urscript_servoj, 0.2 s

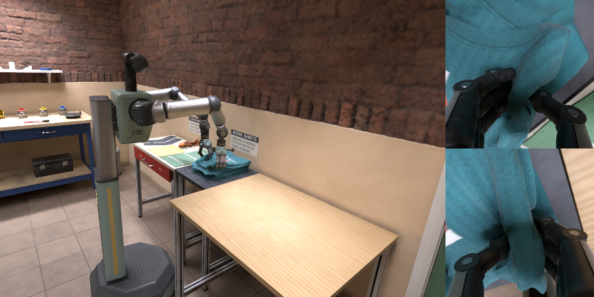R joints 99 12 -126 78 -58 18 -98, 581 -87 81, -4 3 -100, -24 -97 -2, 11, tips 0 -13 143, 23 15 146, 0 16 147, -23 15 146. L joints 99 18 -121 89 -57 9 114, 562 83 84, 3 -8 -100, -68 73 -8, 15, tips 0 15 144, 23 -14 146, 0 -18 147, -23 -13 145. Torso joints 791. Base. Camera -232 -1592 737, 46 83 -30, 88 -47 4
servoj([1.7358, 0.2046, -2.1952, 1.3671, -1.0069, 0.3183, -1.7122]) # right
rq_move(233) # right
set_thumb([0.000, -0.013, 0.143]) # right
set_index([0.023, 0.015, 0.146]) # right
set_middle([0.000, 0.016, 0.147]) # right
set_ring([-0.023, 0.015, 0.146]) # right
servoj([1.7230, 0.3207, -2.1152, 1.5513, -0.9892, 0.1516, 1.9874]) # left
rq_move(224) # left
set_thumb([0.000, 0.015, 0.144]) # left
set_index([0.023, -0.014, 0.146]) # left
set_middle([0.000, -0.018, 0.147]) # left
set_ring([-0.023, -0.013, 0.145]) # left
set_torso([0.791])
set_base([0.000, 0.000, 0.0000])

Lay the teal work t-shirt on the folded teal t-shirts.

servoj([1.7328, 0.2100, -2.1990, 1.3694, -1.0049, 0.3171, -1.7167]) # right
rq_move(204) # right
set_thumb([0.000, -0.025, 0.146]) # right
set_index([0.023, 0.018, 0.147]) # right
set_middle([0.000, 0.018, 0.147]) # right
set_ring([-0.023, 0.018, 0.147]) # right
servoj([1.7194, 0.3239, -2.1177, 1.5527, -0.9901, 0.1528, 1.9843]) # left
rq_move(205) # left
set_thumb([0.000, 0.024, 0.146]) # left
set_index([0.023, -0.022, 0.146]) # left
set_middle([0.000, -0.018, 0.146]) # left
set_ring([-0.023, -0.022, 0.147]) # left
set_base([0.000, 0.000, 0.0002])
